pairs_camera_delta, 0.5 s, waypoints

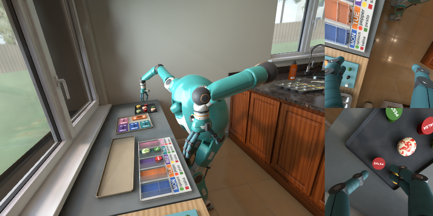R -206 -91 1849, 8 95 31, -52 30 -80, 47, tips 0 -32 146, 12 32 147, -12 31 147. L 175 174 684, 11 94 33, 92 -22 33, 126, tips 0 83 141, 12 -82 142, -12 -82 142. Base. Camera 604, -9 -94 -34

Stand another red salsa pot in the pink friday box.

R: position x=+6 y=+43 z=+15 rotation rx=+0.4 ry=+0.1 rz=-0.2 grip=+1 thumb thumb_x=+0 thumb_y=+0 thumb_z=+0 index index_x=+0 index_y=+0 index_z=+0 middle middle_x=+0 middle_y=+0 middle_z=+0 | L: position x=+0 y=+0 z=+0 thumb thumb_x=+0 thumb_y=+0 thumb_z=+1 index index_x=+0 index_y=-1 index_z=+0 middle middle_x=+0 middle_y=-1 middle_z=+0 | base forward=+0 left=+0 turn_left=+0.0
